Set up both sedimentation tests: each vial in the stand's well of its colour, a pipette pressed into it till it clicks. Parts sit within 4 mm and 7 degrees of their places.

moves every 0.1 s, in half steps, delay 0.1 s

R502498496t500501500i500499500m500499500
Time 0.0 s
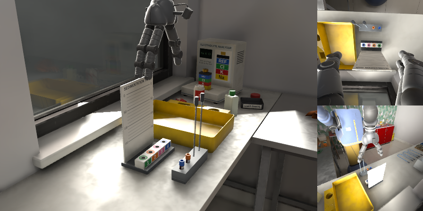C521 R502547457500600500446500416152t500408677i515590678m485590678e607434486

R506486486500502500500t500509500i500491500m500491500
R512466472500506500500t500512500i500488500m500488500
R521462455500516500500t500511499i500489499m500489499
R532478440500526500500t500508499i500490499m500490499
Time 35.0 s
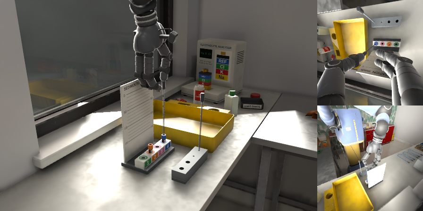C521 R499560465516596524445529422030t500472676i515525678m485524678e585436465

hold
hold
R504498499t500504502e510498510
R506472497
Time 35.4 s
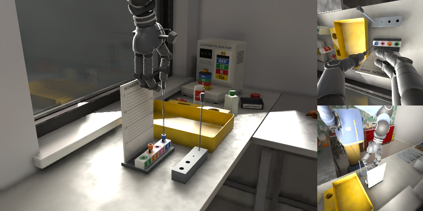C521 R498560465517595524445530422028t500473676i515525678m485524678e585435464

R517458495
R534452490496500504500
R559458481488498508500t500499500
R579468476483498511500t500498499e595480584
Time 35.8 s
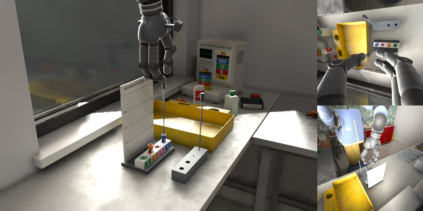C521 R505552463513597520445524420026t500476677i515525678m485524678e596429471

R590486476480500514500e605494594
R590504473478500512500e603512598
R584520476480498511500e595528595
R573530478481498509500e582536585
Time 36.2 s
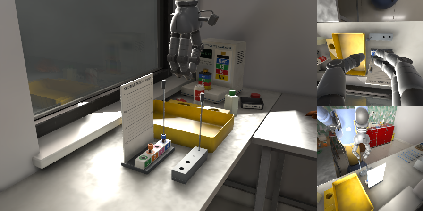C521 R525552458503600506444507417028t500474677i515525678m485524678e620429491

R551534485487500507500
R527530491
R510518493
R502506496
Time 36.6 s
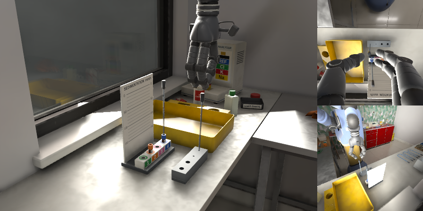C521 R532558456500600501444500417028t500474677i515525678m485524678e627434499

hold
hold
hold
hold
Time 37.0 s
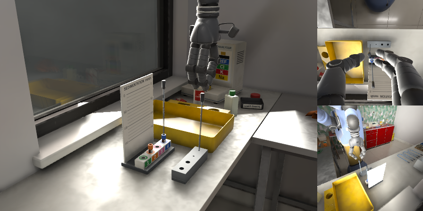C521 R532558457500600500444500417028t500474677i515525678m485524678e627434499

hold
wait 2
R503512497
R504526499
R501530499
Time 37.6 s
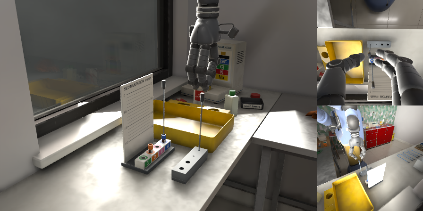C521 R532561457500600501444501417028t500474677i515525678m485524678e626436500

R501530499
R503524497
R502516496e497510506
R502508496e497506503
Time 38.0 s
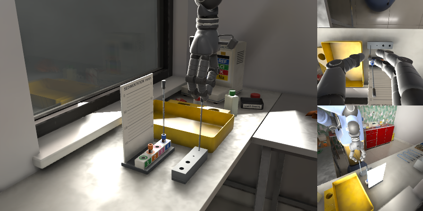C521 R532567457500600500444500417028t500474677i515525678m485524678e624439501

Re500504503
hold
hold
Rt500504502m500496501
Rm500495500
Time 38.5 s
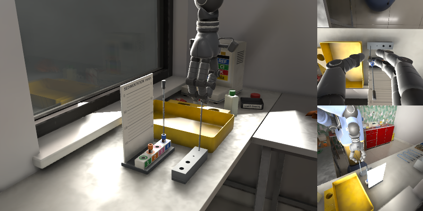C521 R532568457500600500444500417028t500474677i515525678m485524678e624439501

Rt500505501m500494500
Rt500508499m500493499
Rt500508498m500493498
Rm500493498
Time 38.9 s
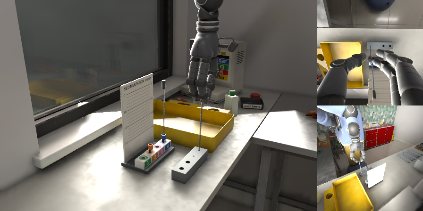C521 R532568457500600500444500417017t500481678i515525678m485517678e624439501

Rm500493498
Rt500502500m500494499
Rt500503500m500494499
Rt500504500m500493498
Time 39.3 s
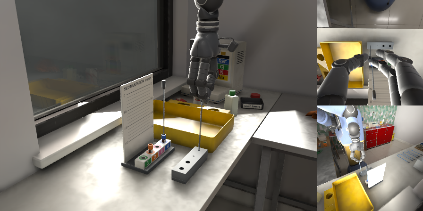C521 R532568457500600500444500417011t500485677i515525678m485512677e624439501

Rt500505499m500492497
Rt500506498
R500496497t500506497
R500486497t500506496
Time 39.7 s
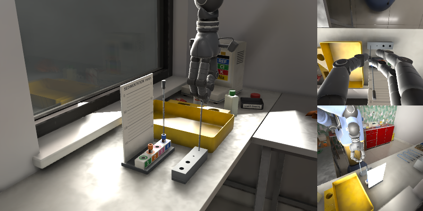C521 R532568457500600500444500417010t500486677i515525678m485511677e624439501

R500472497
R503456497
R503448497
R503452497500500500500e514480492
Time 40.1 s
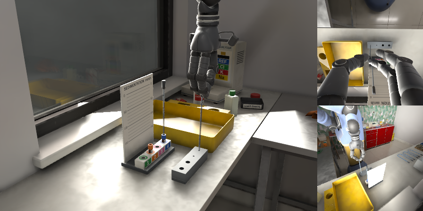C521 R532562457500600500444500417010t500486676i515525678m485511677e626437500

R500464497e510484493
R499478496e503492497
Re499500501
R500498497
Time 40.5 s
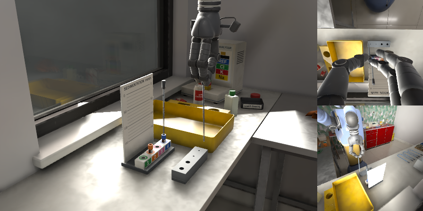C521 R533555457500600500444500417009t500486676i515525678m485511677e629433499

hold
R499494496
R485478492
R466462488
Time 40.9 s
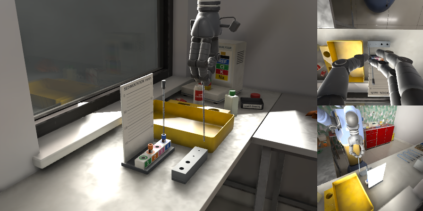C521 R532555457500600500444500417009t500486676i515525678m485511677e628433499

R438460481
R416466475500498500500e438490454
R405476472499496501500e431496450
R405484472500494503500
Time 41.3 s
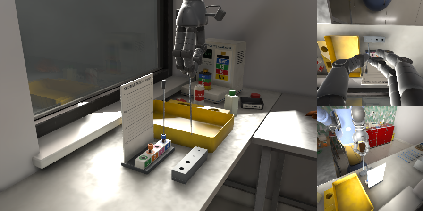C521 R517546452500600499445500416009t500486676i515525678m485511677e616429488

R407498477501494504500
R414512482500494506500
R437524488
R463528493
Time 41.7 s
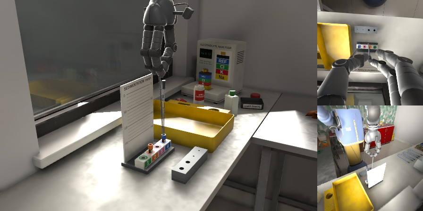C521 R499547448499600499449498414009t500486676i515525678m485511677e604432481

R487516495e483512497
hold
R503496497
hold
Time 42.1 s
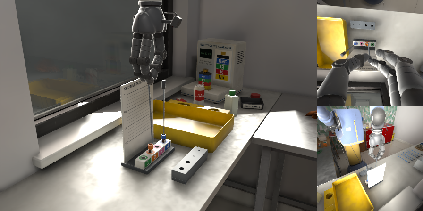C521 R494551448498600499449498414009t500486676i515525678m485511677e599434479

hold
hold
hold
hold
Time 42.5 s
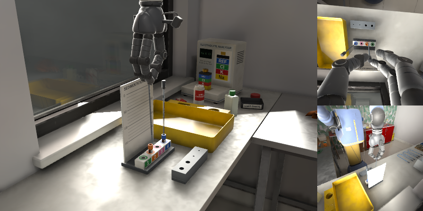C521 R494551448498600499449498414009t500486676i515525678m485511677e599434480

hold
R495502510
R491508522
R492512518
R497512506
